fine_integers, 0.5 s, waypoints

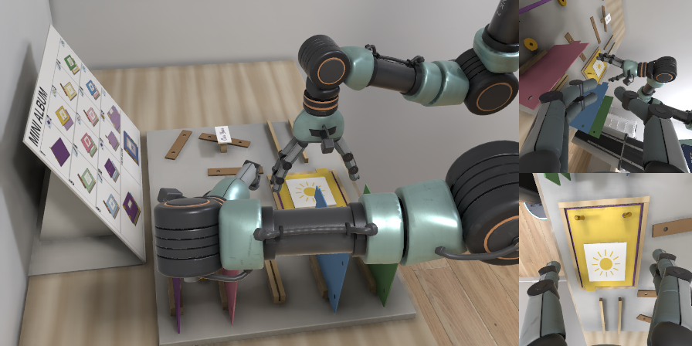R 375 -283 876, -2 0 -100, 100 -1 -2, 126, tips 0 -76 146, 12 74 147, -12 74 147. L 544 -61 1019, -40 -79 -46, -35 -33 88, 24, tips 0 21 145, 12 -20 146, -12 -20 147. Base. Camera 669 601 1554, -17 -79 -59, -98 19 3
37549,-28296,87616,-22173,-21972,236,12610,0,-7560,14573,1151,7415,14662,-1152,7395,14662,54379,-6102,101885,19505,-6415,-1923,2393,0,2135,14504,1151,-1965,14610,-1151,-1971,14650,0,0,0

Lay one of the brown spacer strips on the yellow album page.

38733,-27978,87487,-23604,-20502,190,10598,0,-6215,14520,1151,5974,14601,-1152,5954,14603,49450,-3073,99351,18190,-8229,751,2407,0,2147,14502,1151,-1978,14605,-1151,-2062,14624,0,-4,1
